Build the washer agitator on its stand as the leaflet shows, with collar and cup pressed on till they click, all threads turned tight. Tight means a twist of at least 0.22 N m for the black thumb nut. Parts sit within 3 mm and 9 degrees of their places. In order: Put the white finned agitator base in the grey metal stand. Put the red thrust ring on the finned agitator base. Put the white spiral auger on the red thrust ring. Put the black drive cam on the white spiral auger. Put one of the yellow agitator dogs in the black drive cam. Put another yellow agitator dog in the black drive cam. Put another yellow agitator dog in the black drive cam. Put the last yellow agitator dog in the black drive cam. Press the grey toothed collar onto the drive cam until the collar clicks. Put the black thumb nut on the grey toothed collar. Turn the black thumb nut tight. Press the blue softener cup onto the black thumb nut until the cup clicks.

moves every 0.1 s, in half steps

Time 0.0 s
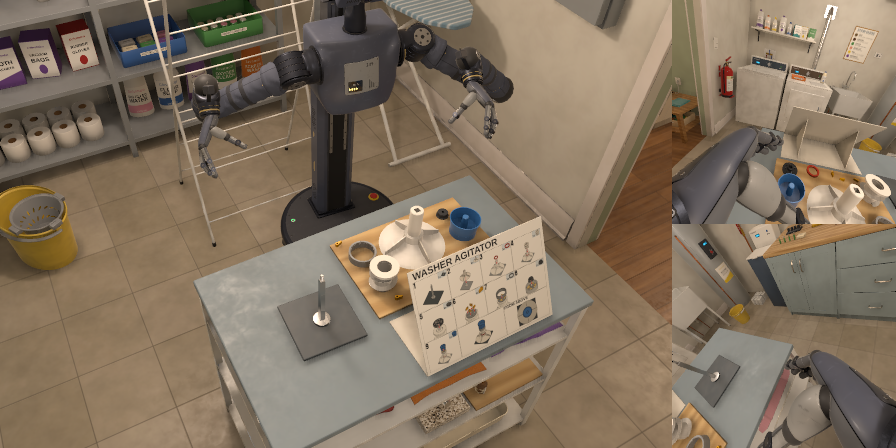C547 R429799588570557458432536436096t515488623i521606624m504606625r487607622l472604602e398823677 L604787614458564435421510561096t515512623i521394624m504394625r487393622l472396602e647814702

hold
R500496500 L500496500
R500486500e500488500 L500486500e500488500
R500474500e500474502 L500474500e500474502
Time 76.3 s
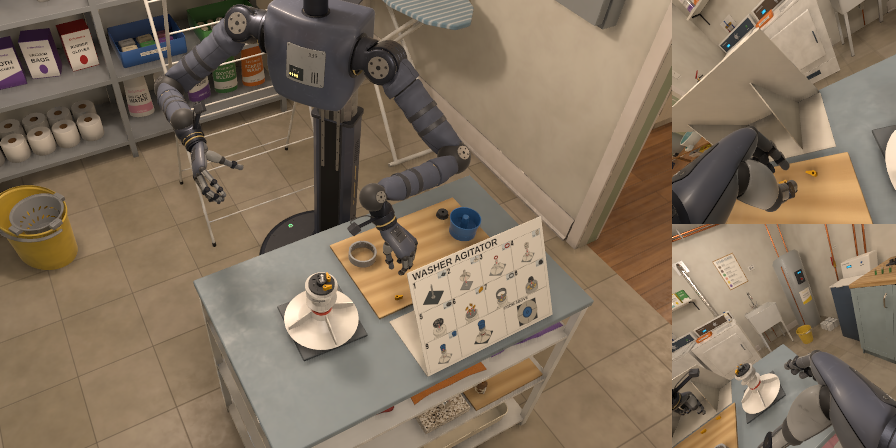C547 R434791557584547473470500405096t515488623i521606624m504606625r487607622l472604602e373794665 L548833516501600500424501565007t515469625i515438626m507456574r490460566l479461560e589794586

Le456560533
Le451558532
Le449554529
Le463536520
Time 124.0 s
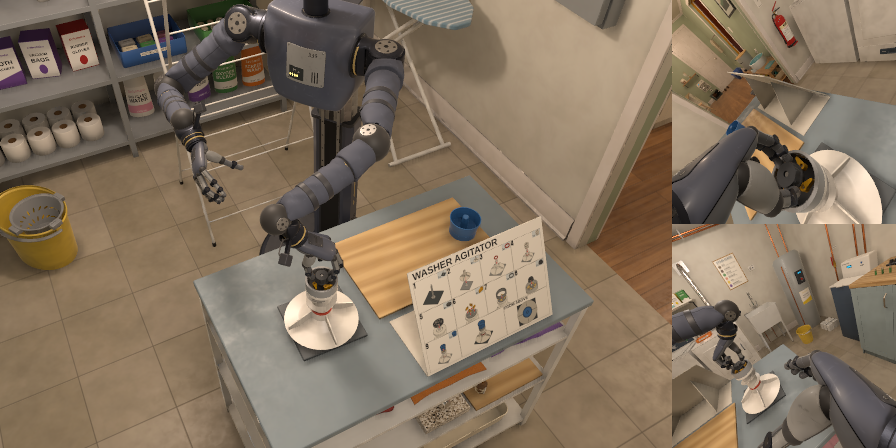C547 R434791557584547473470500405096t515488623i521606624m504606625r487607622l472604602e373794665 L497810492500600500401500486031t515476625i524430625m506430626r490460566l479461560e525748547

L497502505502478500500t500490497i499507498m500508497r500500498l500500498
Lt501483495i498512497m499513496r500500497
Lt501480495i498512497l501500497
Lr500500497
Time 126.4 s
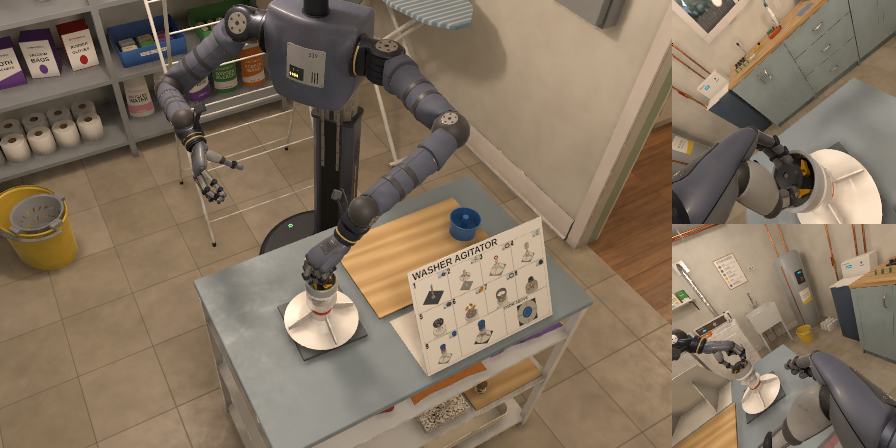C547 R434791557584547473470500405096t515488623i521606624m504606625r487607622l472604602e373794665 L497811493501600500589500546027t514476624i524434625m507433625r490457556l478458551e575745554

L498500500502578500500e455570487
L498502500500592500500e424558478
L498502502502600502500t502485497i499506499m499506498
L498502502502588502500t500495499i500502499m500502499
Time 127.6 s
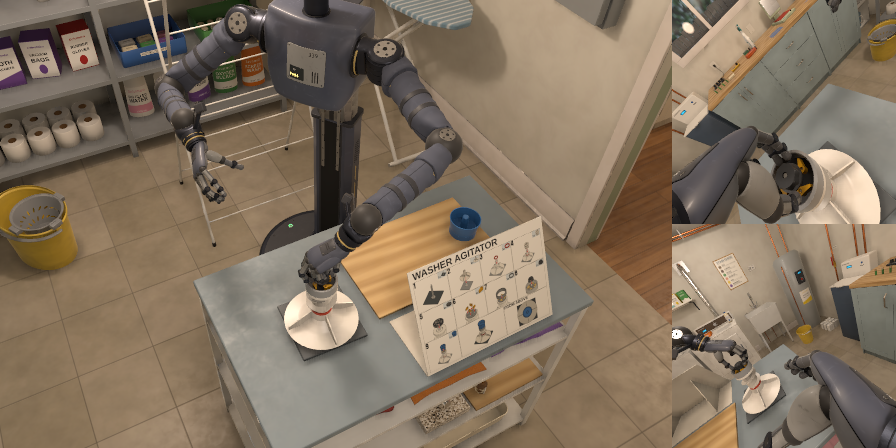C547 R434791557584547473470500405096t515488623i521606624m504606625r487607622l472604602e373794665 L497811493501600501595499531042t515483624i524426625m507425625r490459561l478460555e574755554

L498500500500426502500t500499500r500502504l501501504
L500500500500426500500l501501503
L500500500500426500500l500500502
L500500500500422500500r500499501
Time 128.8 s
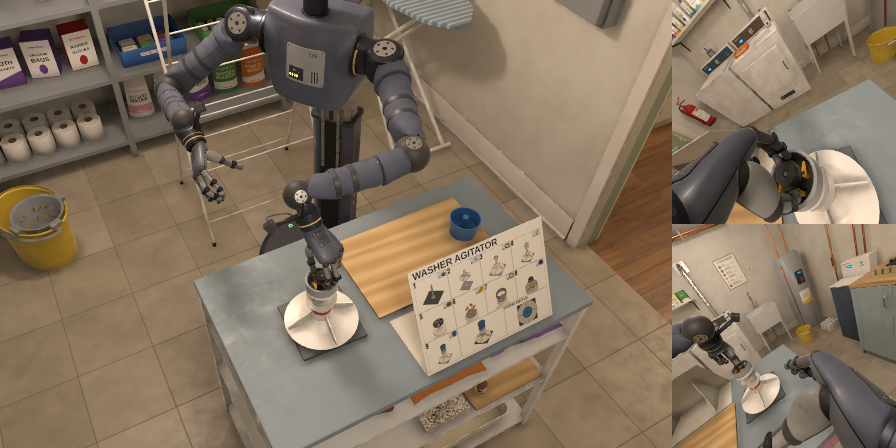C547 R434791557584547473470500405096t515488623i521606624m504606625r487607622l472604602e373794665 L497811493499600499433500574042t515482624i524425625m507425625r490460566l478461559e550758547

L501502504504384497500t500493500i500507500m500507500e384498492
L499500504502390498500t500495500i499502500m500502500e391476497
L498500502502408498500i500504500e405472504
L498496500500432500500t500497500i500499500e424480505
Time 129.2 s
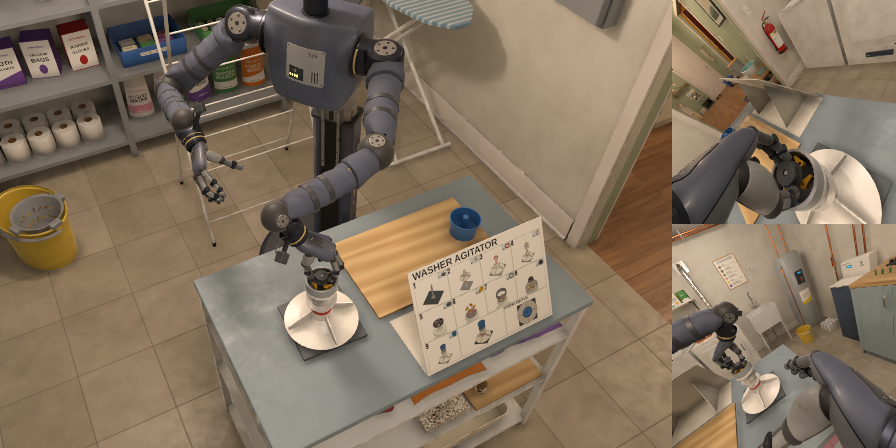C547 R434791557584547473470500405096t515488623i521606624m504606625r487607622l472604602e373794665 L497811493500600500400500493033t515477624i524428625m507428625r490460566l478461559e528755547

L500498502500462500500
L500500502500486500500t500497500
Li499502500m500502500
Lt501493498i499505499m499504499r500500498l501500498
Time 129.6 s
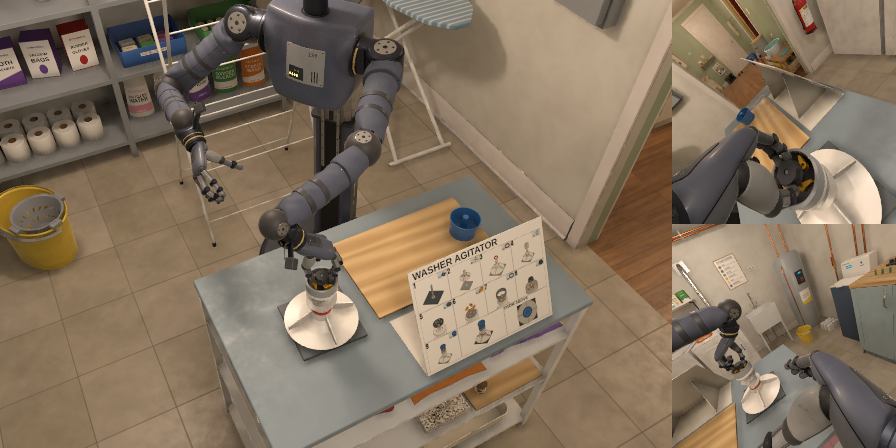C547 R434791557584547473470500405096t515488623i521606624m504606625r487607622l472604602e373794665 L497811493500600500403500476033t515475624i524428625m507428625r490460566l478461559e522753548

Lt501492498m499504499r500500497
Lt501491498i500505499m500504499l501500497
L500500502502512500500t501488497i499506499m500505498r500500497
L500500502502534500500t501487497i499507499r500500497l501500498
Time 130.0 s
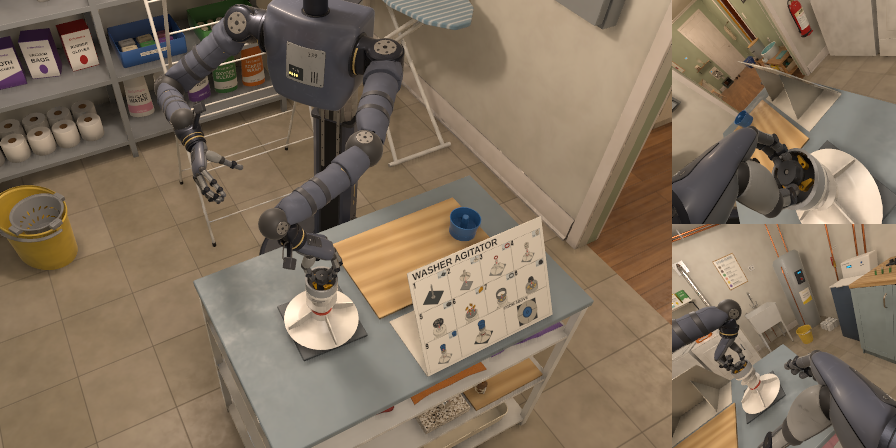C547 R434791557584547473470500405096t515488623i521606624m504606625r487607622l472604602e373794665 L497811493500600501401501483030t516474624i524429625m506430624r490460562l479461556e523754548

L500500500500562502500t500486497i499508499m500506499l500500498e563488488
L502500500500588502500r500500497l500500498
L502500500500604502500t500488497l500500498
L500502500500612500500t501486496m500506498r500499497l500499498e604476502
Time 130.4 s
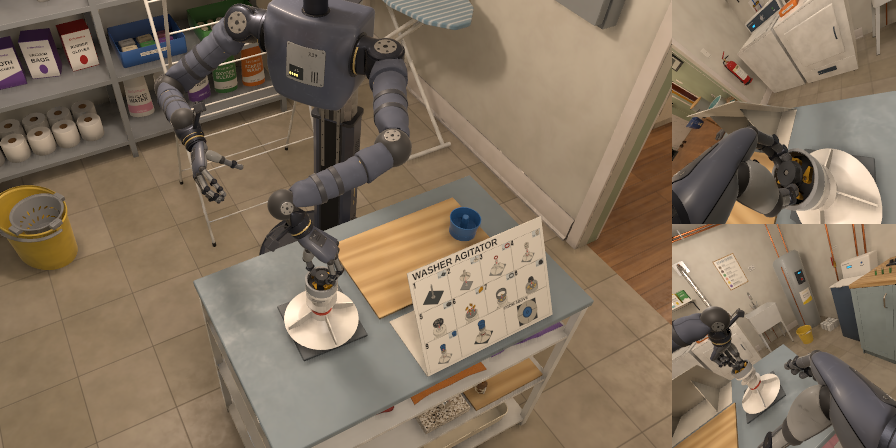C547 R434791557584547473470500405096t515488623i521606624m504606625r487607622l472604602e373794665 L497811493500600501413500548029t515474624i524430625m506430625r490460559l479461554e540751546

L500502500500616502500t501484495i499508498m500507497l500499498
L500502500500616502500t502481495i499509498m500508497
L498502498500616502500t502481494r500499499l500499499e603484525
L498502500500616502500i499509498l500499499
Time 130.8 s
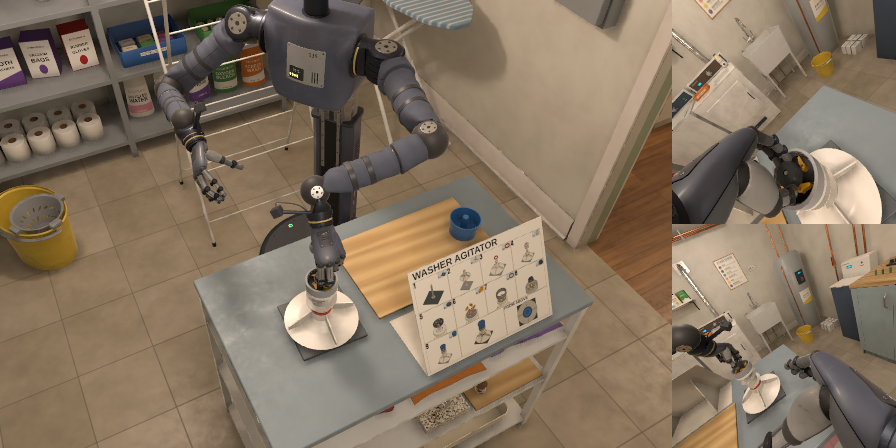C547 R434791557584547473470500405096t515488623i521606624m504606625r487607622l472604602e373794665 L497811493501600501481499598028t514474624i524430625m506430625r490459557l478459552e562747549

L498502500500612502500r500499499
L496502499500598502500e556492524
L496500499500588502500
L496502501500580502500t503481495r499498499
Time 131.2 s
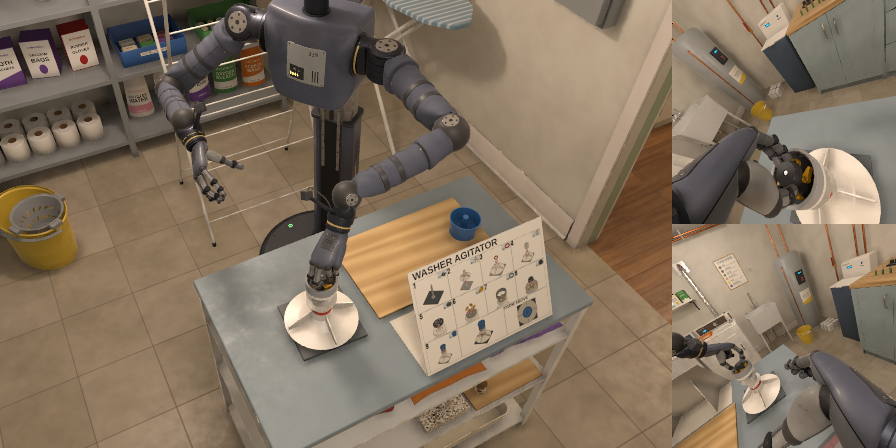C547 R434791557584547473470500405096t515488623i521606624m504606625r487607622l472604602e373793665 L498811493501600501544499590028t514474624i524430625m506430625r490458556l478459551e576745554

L494500501500572502500
L494500501500568500500
L494500501500568500500
L494500501500570502500
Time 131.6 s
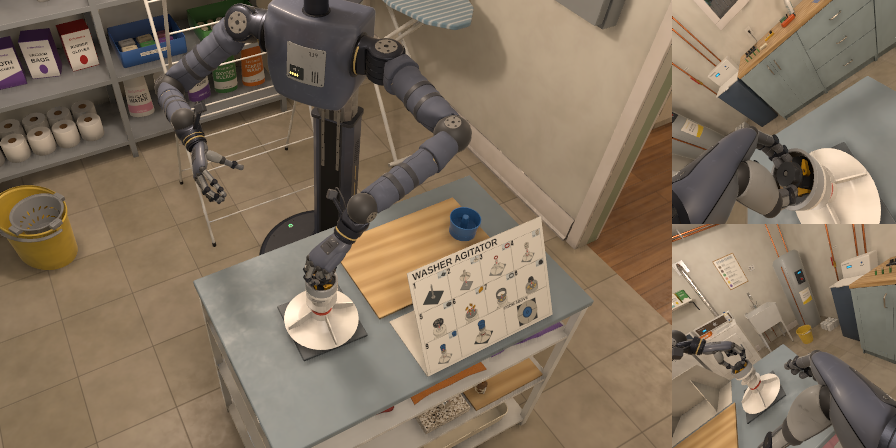C547 R434791557584547473470500405096t515488623i521606624m504606625r487607622l472604602e373793665 L498811493501600500583499556028t513474624i524431625m506431624r490457556l478459551e577747555

L494500501500572502500e476544492
L494500501500572500500e461556487
L494500501502584500500e433560481
L495502503502600500500m500506498
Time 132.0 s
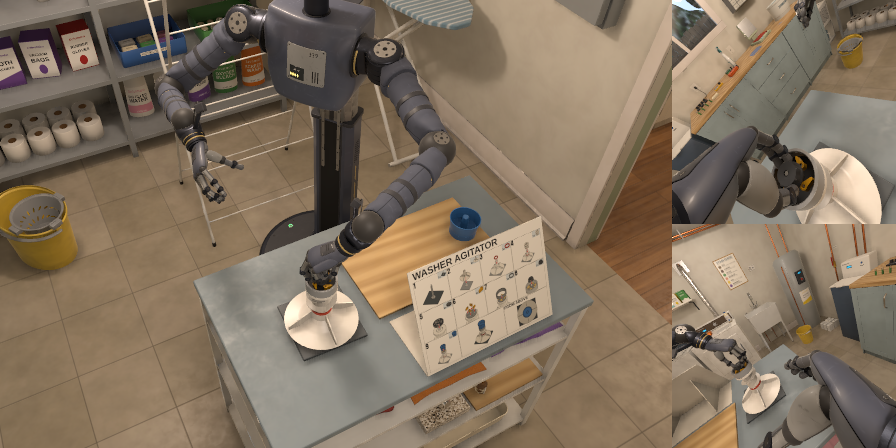C547 R435791557584547473470500405096t515488623i521606624m504606625r487607622l472604602e373794665 L498811492500600500600500504028t515475624i524431625m506431624r490457556l478459551e569757552

L493502504502596502500t501490498i499504499m500503499
L493500505502578500500t499500500i499500500m500499500
L495500505502534500500t499501500i500498500m500498500
L497502505502482498500t499502500i500497500m500496500
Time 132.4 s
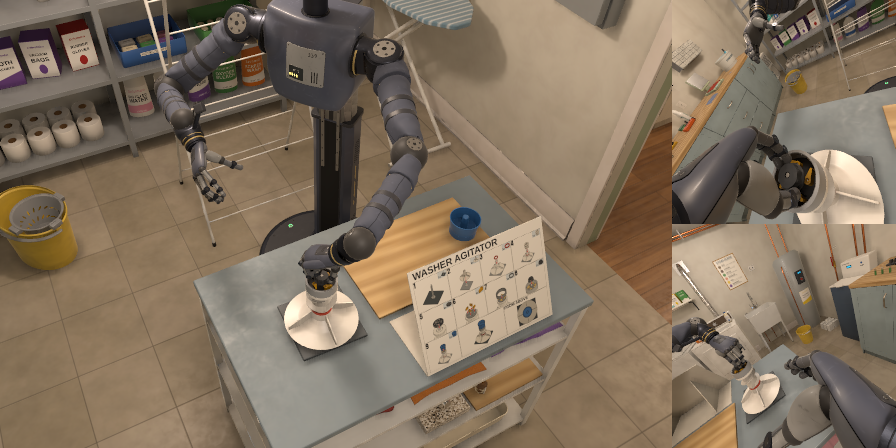C547 R434791557584547473470500405096t515488623i521606624m504606625r487607622l472604602e373794665 L497811492499600500590501456034t515479625i523430625m506430624r490457556l478459551e551758548

L501504504502440498500t499501499i501495500m500495500
L503502504502412498500t500502499r500502502l500501502
L500500502500402500500t501502500r500501504l501503503
L498498502500410502500i500498500m500499500r500502507l501502505
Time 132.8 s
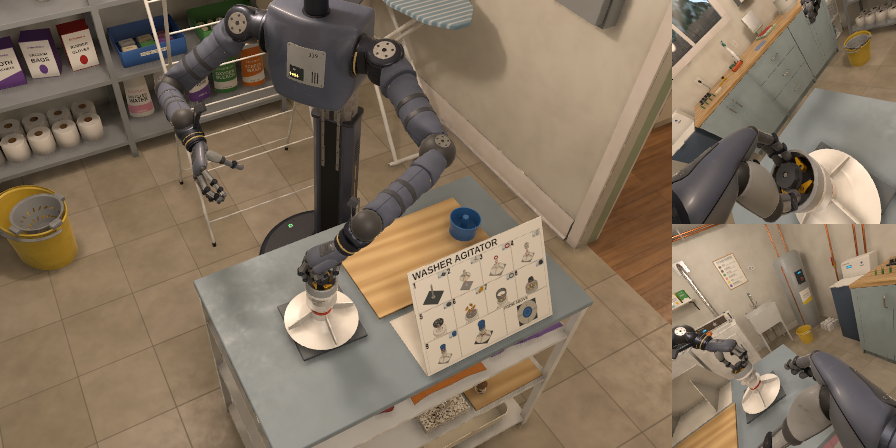C547 R434791557584547473470500405096t515488623i521606624m504606625r487607622l472604602e373794665 L497811493501600500599499517041t514481624i524426625m506426624r490458559l478461554e569760553

L498498502500418502500m500499501l501501503e555480522
L498500502500422500500r500500504l500500502
L500500500500424500500r500500502l500500502
L500500500500424500500r500500502
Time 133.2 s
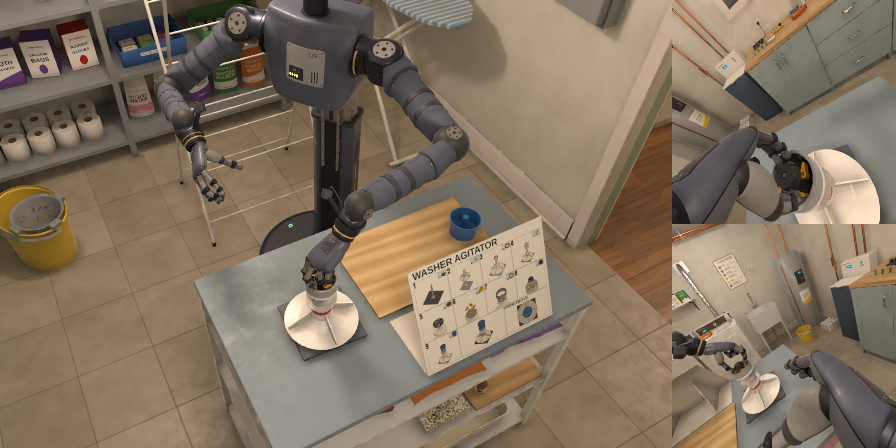C547 R434791557584547473470500405096t515488623i521606624m504606625r487607622l472604602e373794665 L497811493500600501573499568042t515482624i524425625m506425625r490459564l478461557e578756556

L500500500500422500500l501500502
L500500500500416500500r500500502l501500502
L498500500500412500500r500501501
L498500498500402498500r500501501
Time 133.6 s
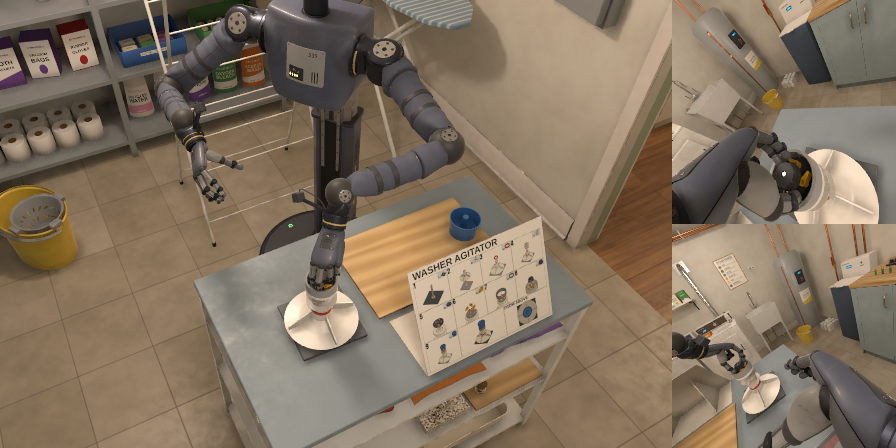C547 R434791557584547473470500405096t515488623i521606624m504606625r487607622l472604602e373794665 L497811493499600501519499598042t515482624i524425625m506425625r490459566l479461559e575757555

L500500498502390498500
L500500500500384498500
L500500500500382498500
L498500500502382498500e386514478
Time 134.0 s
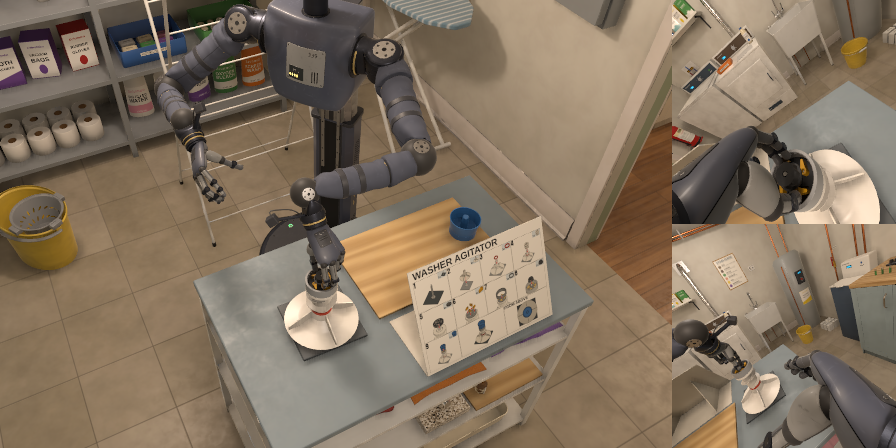C547 R434791557584547473470500405096t515488623i521606624m504606625r487607622l472604602e373794665 L497811493499600500447500585042t515482624i524425625m506425625r490460566l479461559e557761549

L498500502504382497500t500498500i500501500m500502500
L498502502504382497500t500495500i500509500m500505500e382494491
L499504504504384497500t500495500i500510500m500505500e386460492
L501498504502400498500t500495500i500504500m500502500e405444496
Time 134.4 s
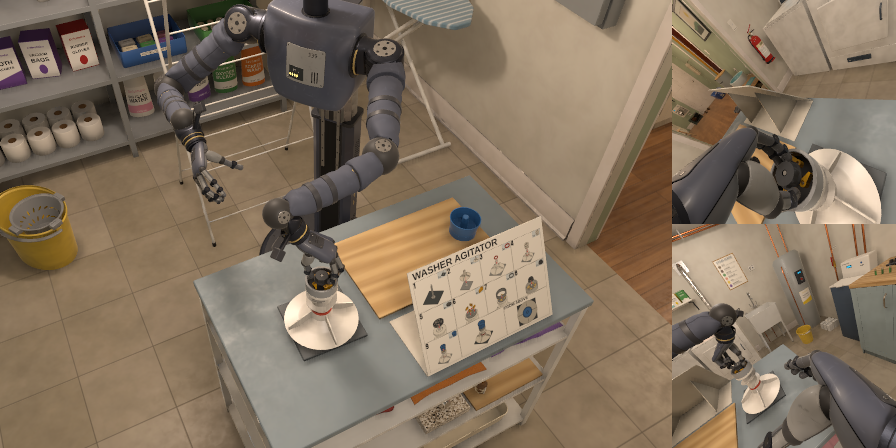C547 R434791557584547473470500405096t515488623i521606624m504606625r487607622l472604602e373794665 L497811492500600500400500504034t515478624i525430626m506428626r490460566l479461559e533758547

L499496504500424500500t500496500i499498500m500499500e423460501
L497498505500456500500t500496500m500499500
L499498504502482500500t501495499i499505499m500504499
Lt501489497i499510498m500508498r500500497l500500498
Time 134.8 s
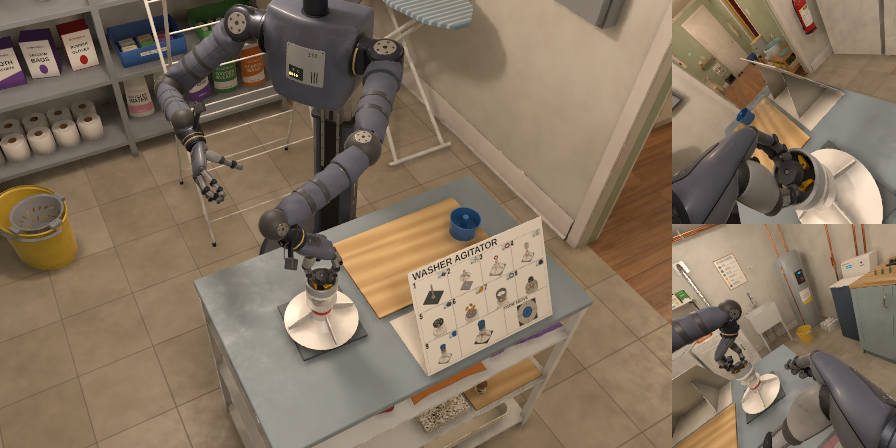C547 R434791557584547473470500405096t515488623i521606624m504606625r487607622l472604602e373794665 L497811493500600500403500476032t515475625i524428626m506428626r490460566l479461559e522754548

Lt501491497l501500497
L500500500500502500500t500490498r500500497
L498500500500518500500t501487497i499508499r500500497l501499497
L498500500500542500500m500505498r500500497
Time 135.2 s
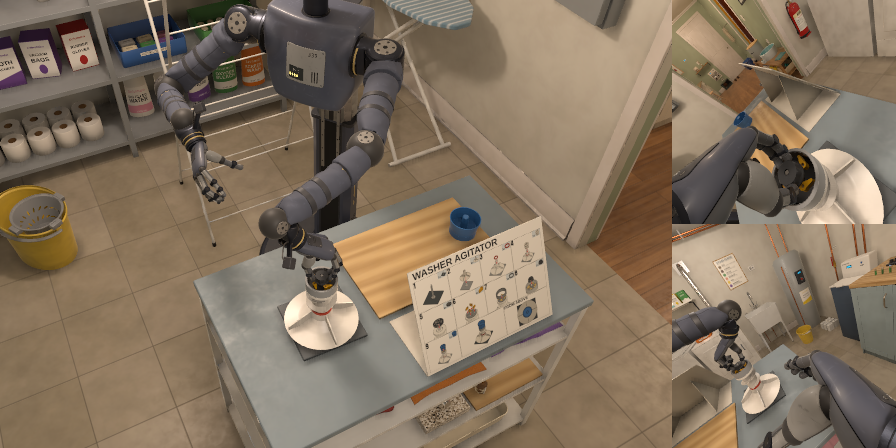C547 R434791557584547473470500405096t515488623i521606624m504606625r487607622l472604602e373794665 L497811493501600501401501485029t515474624i524429626m507430625r490460562l479461555e523754547

L500500498500570502500t501486496i499510498m499507498r500500497l500500498e573486490
L500500498500594502500t501484495i499512497m499508497r500500497l500500498
L500500500500610502500t502482495i499513497m500510497l500500498
L500500498500616502500r500499497l500499498e607476503
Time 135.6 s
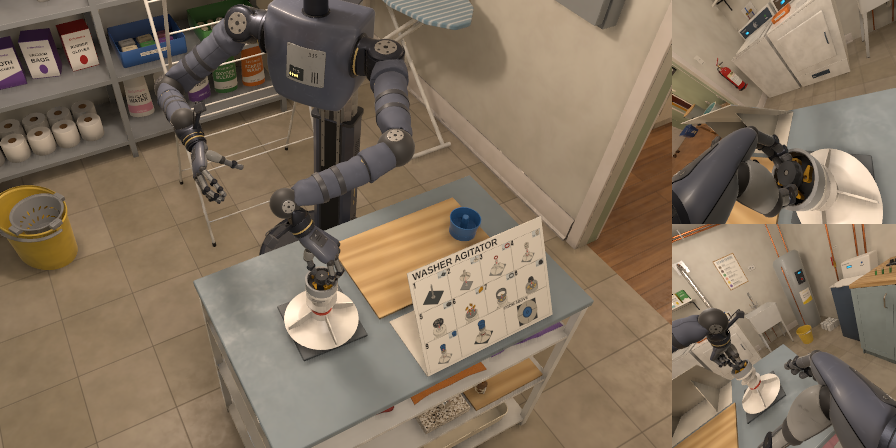C547 R434791557584547473470500405096t515488623i521606624m504606625r487607622l472604602e373794665 L497811493500600500416500554028t514473624i524430626m506430625r490460559l479460553e542751546

L498500498500616502500t503482495
L496500501500616502500t505481494i498511497l500499499
L496502501500616502500t505484496i498509498m500508498r500499499l500499499e601488527
L496502501500616502500t505488497i499508498m500506498
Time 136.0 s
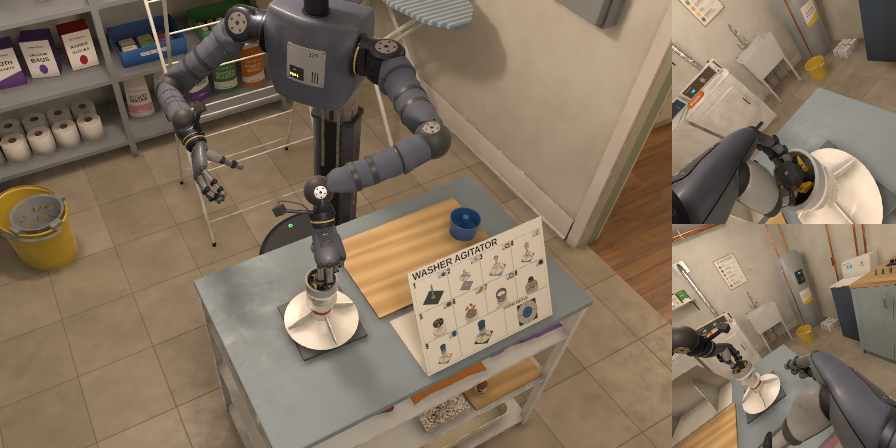C547 R434791557584547473470500405096t515488623i521606624m504606625r487607622l472604602e373794665 L498811493500600501477500597028t513474624i524431625m506431625r490459557l478459552e564747549

L494502501500608502500t505485496i499509498m500507498r500499499l500499499
L494502501500594502500t505483495i499510497m500508497r499499499e549488521
L495502503500586502500t505481494i498511497m500509497r499498499
L495502503502578502500
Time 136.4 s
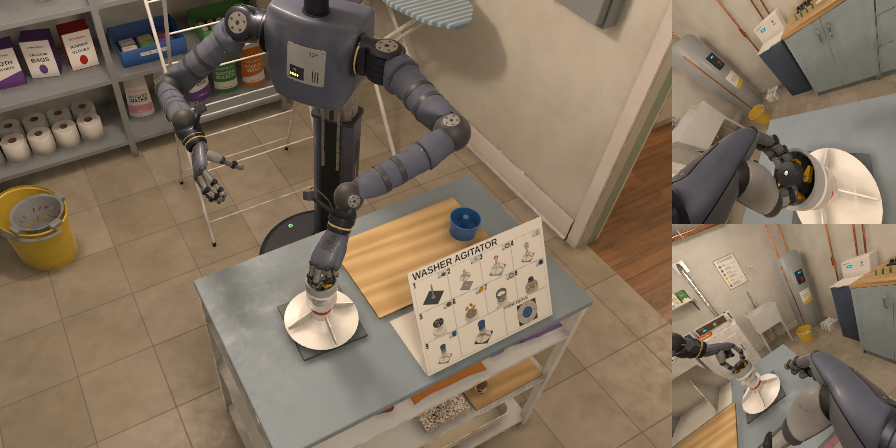C547 R434791557584547473470500405096t515488623i521606624m504606625r487607622l472604602e373794665 L498811493501600500554500584028t514474624i524431625m506431625r490457556l478458551e577745554

L493500504502570502500
L493500504500568502500
L495500503500568502500
L493500504502568502500
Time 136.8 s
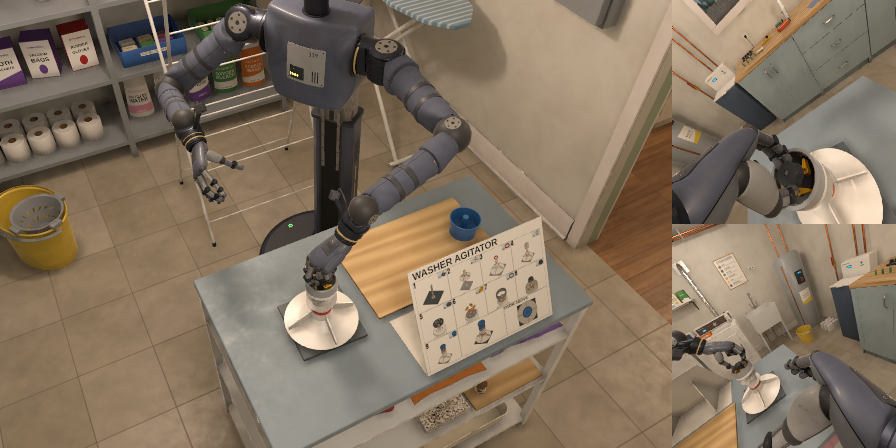C547 R434791557584547473470500405096t515488623i521606624m504606625r487607622l472604602e373794665 L498811492500600500588500547028t514474624i523431625m506431625r490457556l478458551e577747555

L493500504502570500500e469550490
L493500505502574500500e455564487
L495500505502588500500e426558478
L495500505504602501500t503483496i499508498m500506498
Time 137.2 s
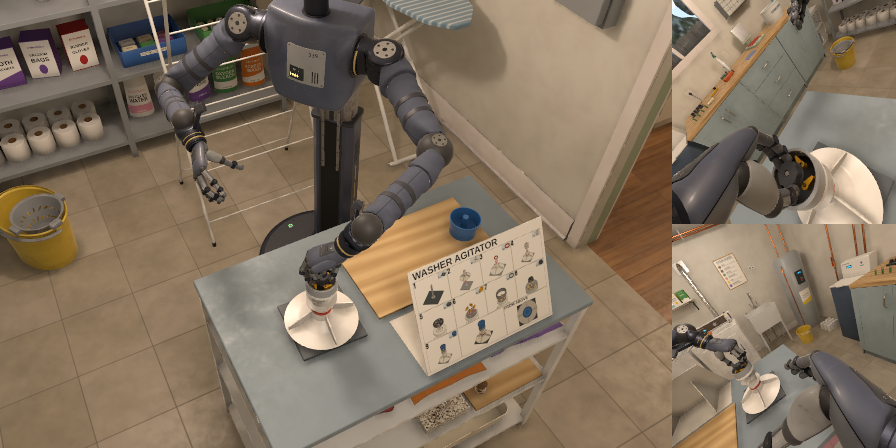C547 R434791557584547473470500405096t515488623i521606624m504606625r487607622l472604602e373794665 L497811492500600499599499488028t516475624i523431625m506432625r490457556l478458551e567758552

L495500507504592501500t500494498i500503499m500502499
L495500507502566500500t499501500i500499500m500499500
L497500507502518500500t499502500i500498500m500497500
L499500506502468500500t500502500i500496500m500496500
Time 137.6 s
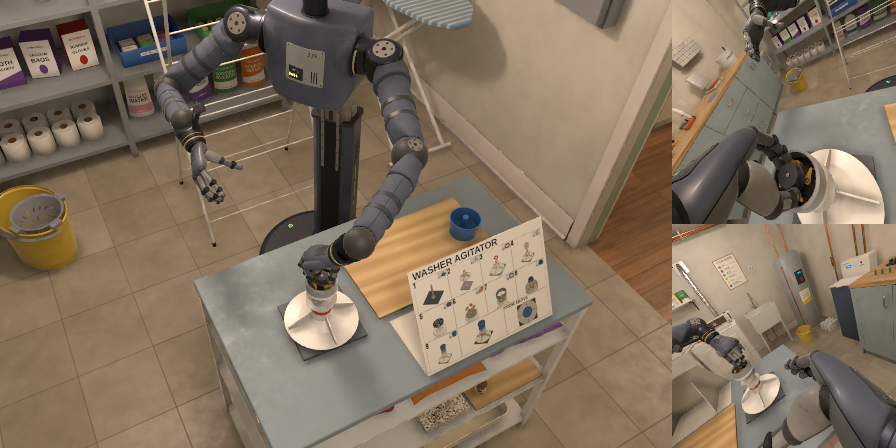C547 R434791557584547473470500405096t515488623i521606624m504606625r487607622l472604602e373794665 L497811492500600499591500458034t514479624i523430625m506430625r490457556l478458551e552758548

L501502504502430500500t500502500i500495500m500495500
L502500502502406500500t501503500m500495500r500501502l500501501
L501500504502404500500r500502506l501502505e590492531
L499500504502412502500i500499500r500502504l501502504
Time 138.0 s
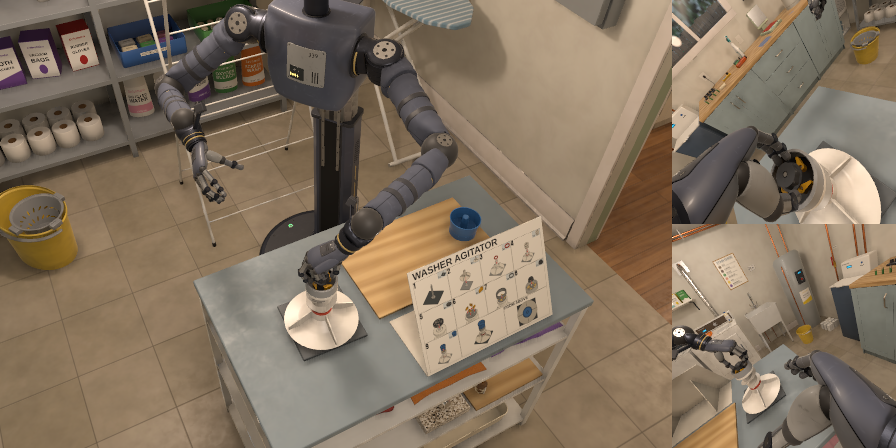C547 R434791557584547473470500405096t515488623i521606624m504606625r487607622l472604602e373794665 L497811493501600500598499521041t515482624i523425625m506425625r490458559l478460554e571759553

L496498503500418502500r500501507l501501506
L498500500500422500500r500501505
L500500500500424500500l500500504
L500500500500424500500r500500502
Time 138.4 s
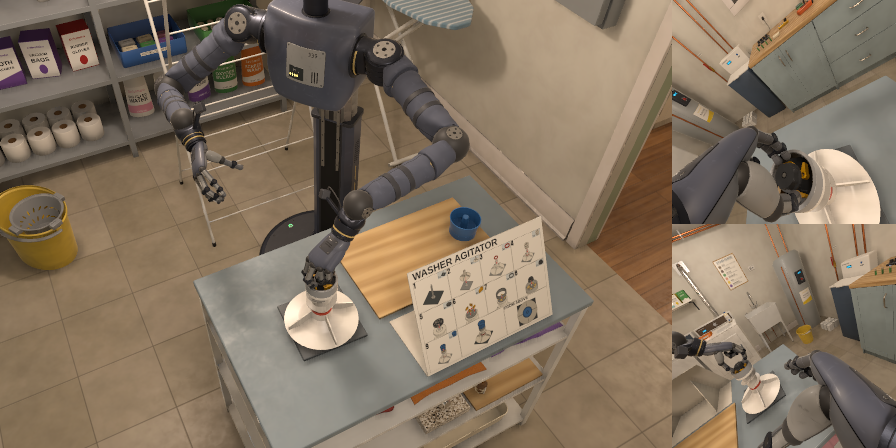C547 R434791557584547473470500405096t515488623i521606624m504606625r487607622l472604602e373794665 L497811493500600501570499571042t515482624i523425625m506425625r490460565l478460559e578756557

L500500500500422500500
L498500500500416500500
L498500500500408500500
L500500498500398498500
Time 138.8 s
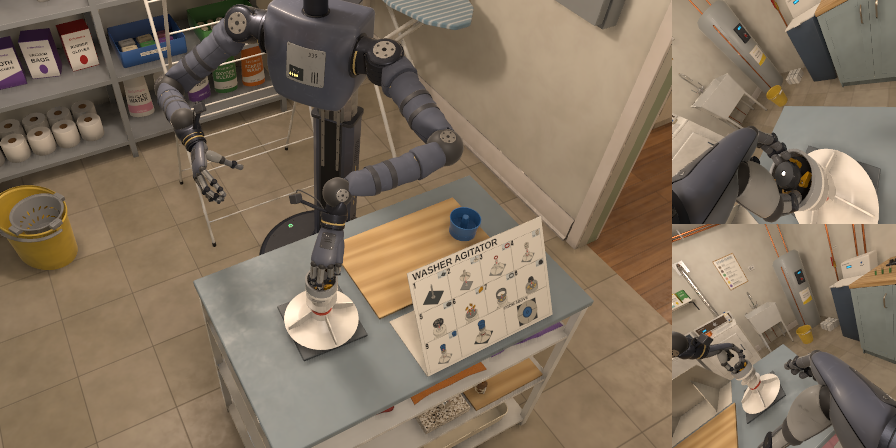C547 R434791557584547473470500405096t515488623i521606624m504606625r487607622l472604602e373794665 L497811493500600501522499598042t515482624i523425625m506425625r490459566l478460559e574757555

L500500498500388498500
L500500498500384498500
L500500500502382498500e393514474
L500502502502382498500
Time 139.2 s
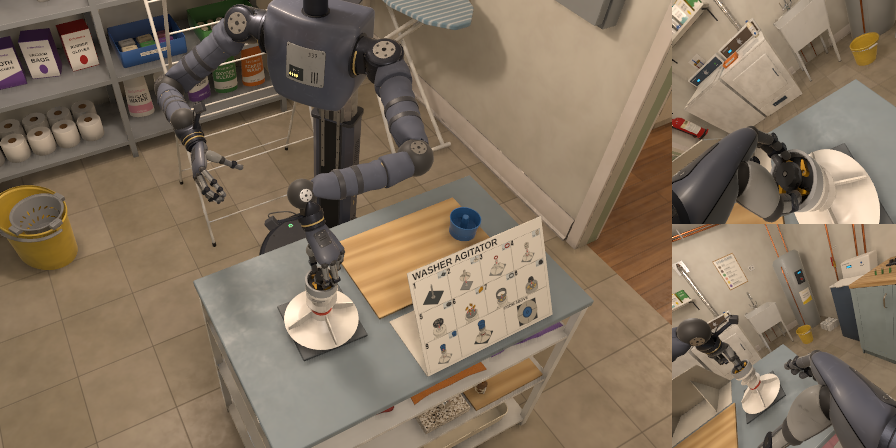C547 R434791557584547473470500405096t515488623i521606624m504606625r487607622l472604602e373794665 L497811492499600500433499574042t515482624i523425625m506425625r490459566l478460559e555761549

L498500502502382498500t500496500i500503500m500503500
L499504504504382497500t500493500i500507500m500507500e384484490
L499504504504386497500i500502500m500502500e391448493
L500496502502406498500t501489498i500504499m500504499r500500497l501500498e406448498
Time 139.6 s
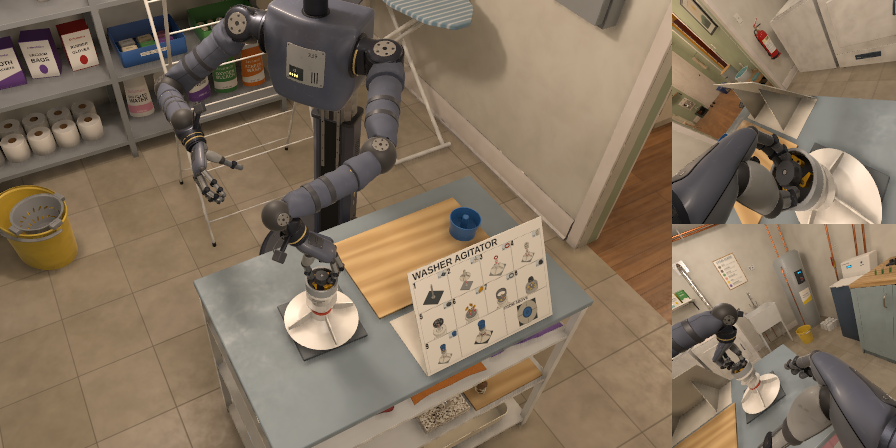C547 R434791557584547473470500405096t515488623i521606624m504606625r487607622l472604602e373794665 L497812493500600500400500499033t515476624i524428625m506428625r490459566l478460559e532758547

L498496502500434500500t502483495i499507498m500506497e429466504
L500498502500464500500t502483495i499508498m500508497r500500497l501500497
Lt501488496m500506498r500500497
Lt500491498i499506499m500505499l501500498
